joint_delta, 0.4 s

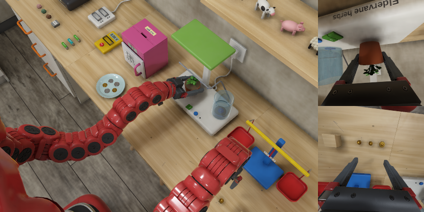R joints 69 33 -35 4 11 -36 5, 645 -300 83, 0 1 -100, 0 100 1, 80. L joints 15 13 -22 18 -25 -18 -12, 844 47 73, 88 -15 -46, 17 99 0, 64. Torso joints 530. Camera 303 -429 1152, 29 40 -87, 76 -65 -4

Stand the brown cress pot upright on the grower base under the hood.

R499500501500500500500500 L507501503493507508506493
